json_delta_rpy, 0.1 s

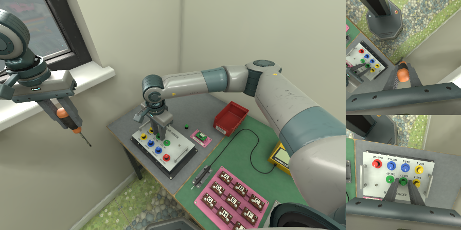R 517 -35 61, 0 0 -100, 82 57 0, 34. L 483 229 257, 0 0 -100, -1 100 0, 29. Base. Head -12 49. Camera 132 -15 630, 64 -14 -75, -21 -98 0

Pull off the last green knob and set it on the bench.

{"right": {"grip": 0.00}, "left": {"grip": 0.00}}
